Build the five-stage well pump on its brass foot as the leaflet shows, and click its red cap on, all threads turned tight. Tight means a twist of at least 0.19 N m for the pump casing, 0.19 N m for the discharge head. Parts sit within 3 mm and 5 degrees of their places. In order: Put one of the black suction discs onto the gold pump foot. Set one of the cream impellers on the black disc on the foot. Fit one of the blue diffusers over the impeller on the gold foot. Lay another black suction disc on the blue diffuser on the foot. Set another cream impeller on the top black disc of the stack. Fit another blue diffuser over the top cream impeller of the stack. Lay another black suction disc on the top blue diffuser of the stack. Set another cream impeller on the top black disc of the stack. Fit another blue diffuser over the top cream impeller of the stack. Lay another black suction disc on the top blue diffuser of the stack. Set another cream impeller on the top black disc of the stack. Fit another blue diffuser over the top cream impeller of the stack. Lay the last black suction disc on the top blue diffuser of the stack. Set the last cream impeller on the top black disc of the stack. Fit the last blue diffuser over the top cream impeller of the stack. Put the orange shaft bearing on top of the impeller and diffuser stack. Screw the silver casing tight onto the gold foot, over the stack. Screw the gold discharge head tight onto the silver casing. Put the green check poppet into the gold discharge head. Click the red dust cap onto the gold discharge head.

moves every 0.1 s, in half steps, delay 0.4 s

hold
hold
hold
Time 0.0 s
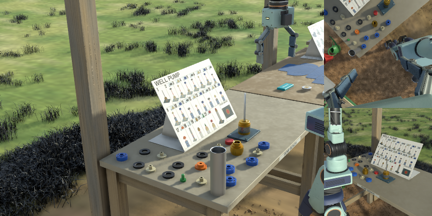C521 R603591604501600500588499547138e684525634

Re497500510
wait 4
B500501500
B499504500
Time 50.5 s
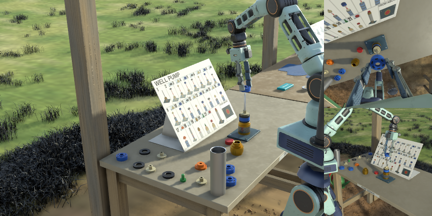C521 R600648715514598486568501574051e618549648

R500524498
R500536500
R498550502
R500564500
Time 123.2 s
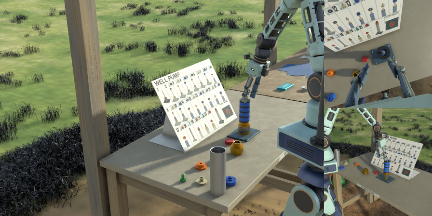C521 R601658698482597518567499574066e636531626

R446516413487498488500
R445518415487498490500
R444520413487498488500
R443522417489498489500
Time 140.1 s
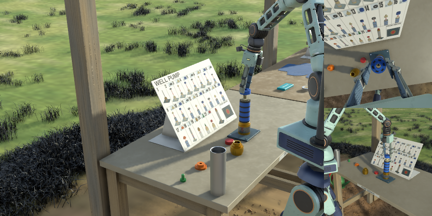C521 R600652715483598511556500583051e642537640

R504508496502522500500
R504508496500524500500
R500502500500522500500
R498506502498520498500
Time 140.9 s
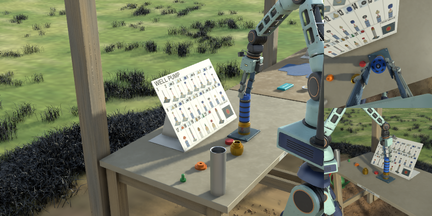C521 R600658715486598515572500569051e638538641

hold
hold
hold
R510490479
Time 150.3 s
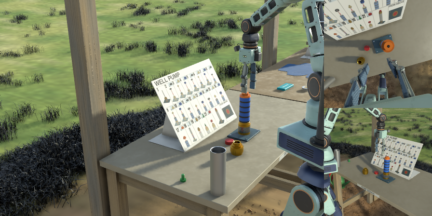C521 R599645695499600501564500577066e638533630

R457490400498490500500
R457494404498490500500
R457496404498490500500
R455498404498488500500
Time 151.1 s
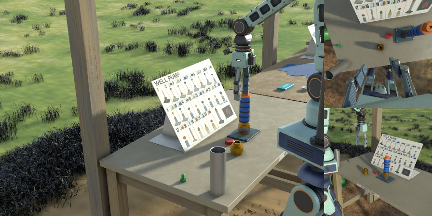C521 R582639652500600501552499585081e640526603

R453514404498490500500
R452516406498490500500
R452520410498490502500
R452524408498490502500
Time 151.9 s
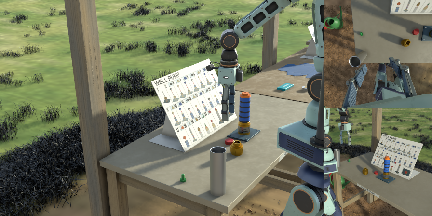C521 R561644611500600501538499593081e635526600

R476542449
R484536464498496502500e458518515
R492522483
hold
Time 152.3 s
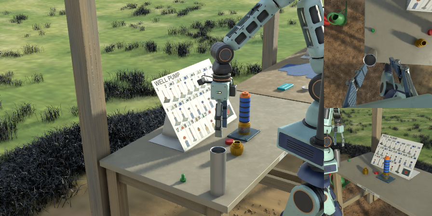C521 R552652593500600501532499595081e623529607

hold
R502498500500500500500
hold
R500504500
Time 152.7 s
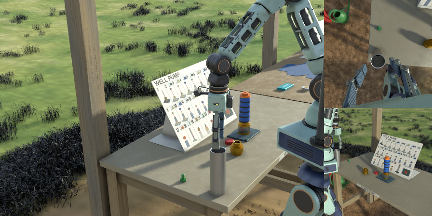C521 R549658586499600501530500595081e613533610

R500520500
R500538500
R500546500
R500546500
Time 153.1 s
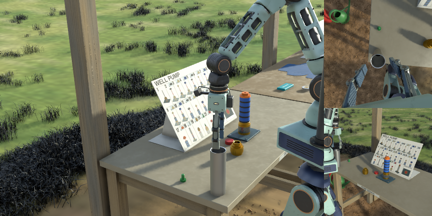C521 R549658586499600501530500595081e613533610

R500540500
R500534500502500500467
R500524502
R500514500
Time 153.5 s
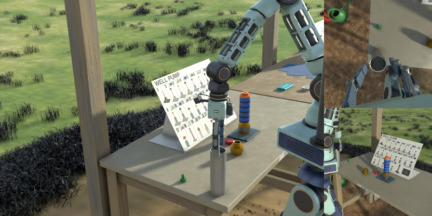C521 R549666586499600500530500595081e608535611

hold
R500502500
hold
hold
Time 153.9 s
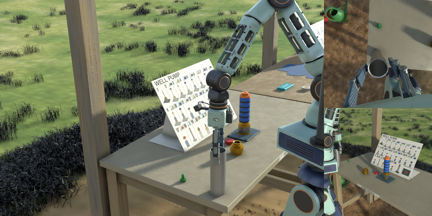C521 R548673586499600501530499595069e603538611

hold
hold
R505480511
R509458523500496500500
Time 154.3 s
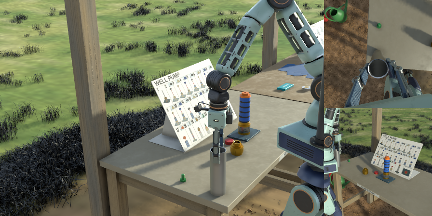C521 R549673586499600501530499595058e602539611

R514442540500488500500
R518438552500478498500
R522434569500468498500
R527434580500460498500
R531436584500456498500
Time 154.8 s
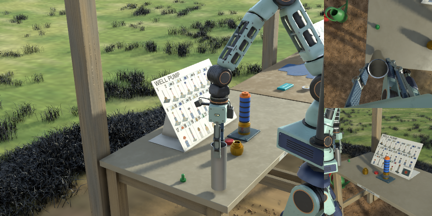C521 R550667590499600501528499596058e607536612

R532440588502452498500
R532444592502448496500
R532446592500446496500
R531448594500444496500
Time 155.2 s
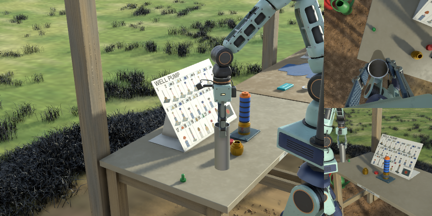C521 R556654605501600501503499600058e622531613

R533452594500442496500
R534454592500442496500
R533454596500440496500
R533456594498440496500
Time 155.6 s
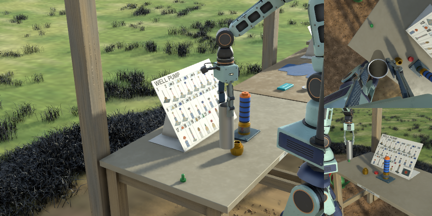C521 R563642625503600501465500593058e633527609

R535458599498440496500
R535460599498440496500
R535462599498440496500
R535464601498442496500
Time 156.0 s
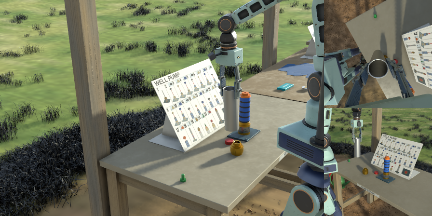C521 R571630648506600502424503565058e638526609

R534466603498444498500
R535468601498446498500
R535472599498450496500
R536476603498452496500e515524564
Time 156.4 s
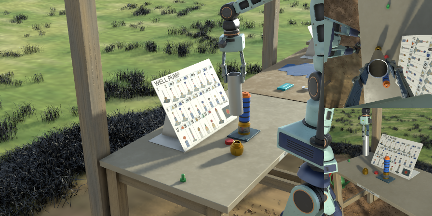C521 R578623666509600502405507532058e639527614

R537480601498454498500e517528566
R533486594498460498500
R527492580500470498500
R523498565500478498500
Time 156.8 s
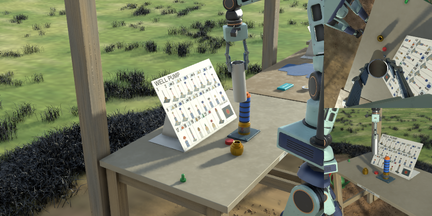C521 R586617689511599503401511493058e641531626

R518500550500484498500
R509500525500490500500
R499498506502496500500
hold
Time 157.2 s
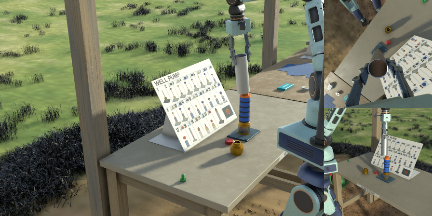C521 R593614708511599504407512466058e644537640

hold
hold
hold
R502512498
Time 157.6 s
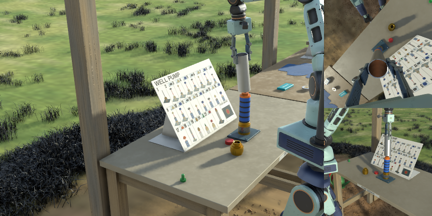C521 R595615713511599505409513461058e644540644

R502526496498502502500
R502526496
R500518498
R502510498
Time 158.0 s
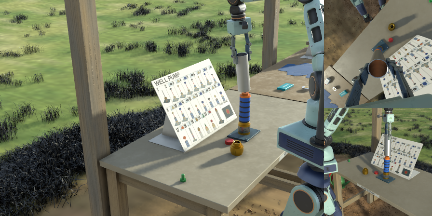C521 R594615713511599505409513461058e644540644

R506502501
R509498505
R509498505
R509502505498500502500
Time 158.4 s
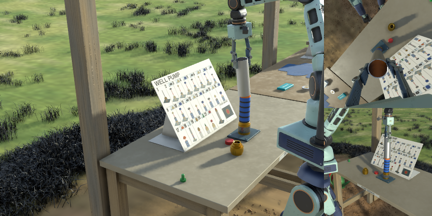C521 R595621713511599504408511461058e645540645

R513506506497500506500
R515508506497500508500
R514506504497500508500
R508504503500500504500
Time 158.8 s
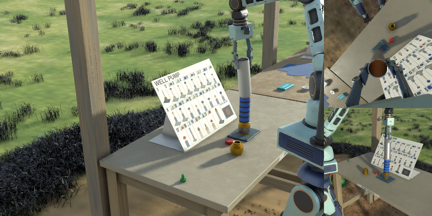C521 R596621713510599504408511461058e646540645

R502502500
hold
hold
R504514500500500502500
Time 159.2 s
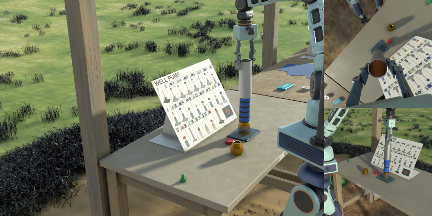C521 R599623715503600501408503461058e649541646

R508534503498498504500
R506554503498496502500
R502568500500492500500
R500576498500490500500
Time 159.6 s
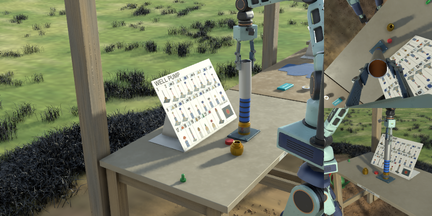C521 R599624715503600501408503461058e650541645

R500578498500490500500
R500570500500490500500
R500558500500490500500
R500544498500490500500
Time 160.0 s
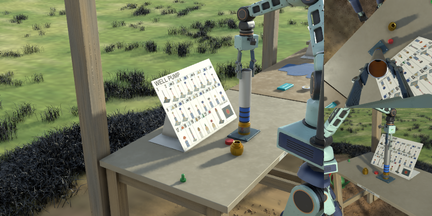C521 R600637715501600500410501457058e651543648

R500532498500492500500
R500522500500492500500
R498516498500492500500
R500508498500494500500
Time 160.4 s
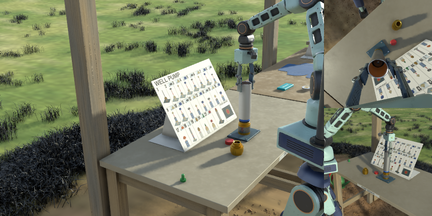C521 R600652715502600500413501450058e652547654

hold
hold
R500502500500546500500
R500502502500592500500
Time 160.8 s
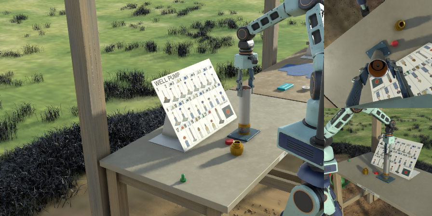C521 R600656715502600500416501445058e652549656

R500502502502608498500
R500502502502610498500
R500502502502610498500
R500502502502610498500
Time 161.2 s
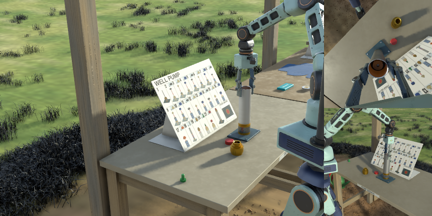C521 R600656715501600500406501466058e651549656

R500502502500610496500
R502502502500610496500
R502502502500608496500
R502502502500610498500
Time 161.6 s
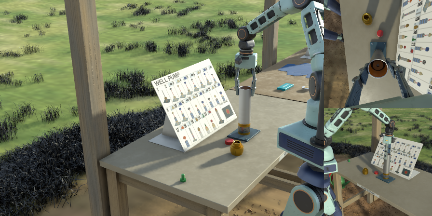C521 R600656715501600500411500546058e645546652

R502502502500610498500
R502502502500610498500
R502502502500610498500
R502502502500610498500
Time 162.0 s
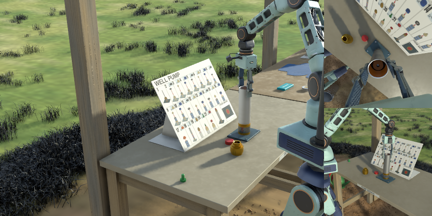C521 R600656715501600500475500597058e639544649

R502500502502610498500
R502500502502610498500
R502500502502612498500
R502500502502608496500e481500494
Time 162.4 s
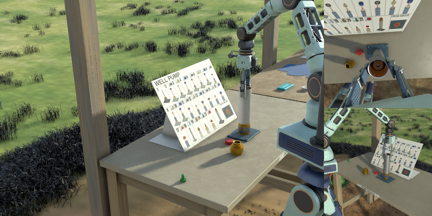C521 R600656715501600500555500584058e633543647

R502500502502612496500
R502500502502610496500
R502500502502610496500
R502500502502608496500
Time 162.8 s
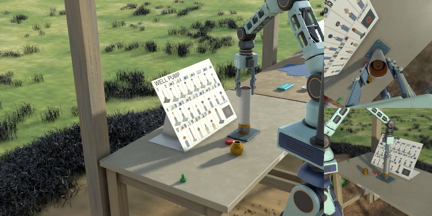C521 R600657715500600500599500516058e627543645

R502500502500610496500
R502500502500610496500
R502498502500610496500
R502498504500608496500
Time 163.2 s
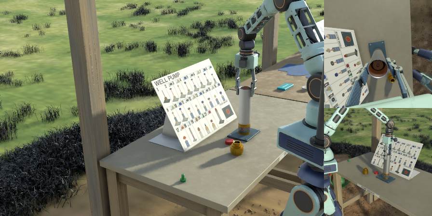C521 R600657715500600500578500438058e623543643

R502498504500610498500
R502498504502610498500
R502498504502610498500
R502498504502612498500
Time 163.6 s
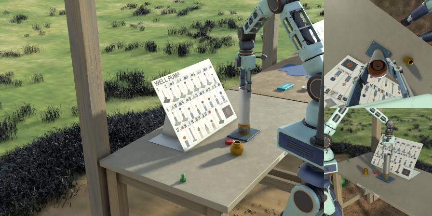C521 R600657715501600500506500400058e617544641

R502498504504610498500
R502496504504602498500
R502496504504562496500e473510491
R502496504502522496500
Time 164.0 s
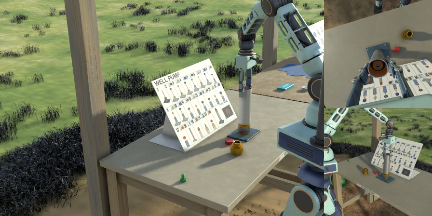C521 R600657714501600499431500428058e611546639

hold
hold
R502498504502498498513
hold
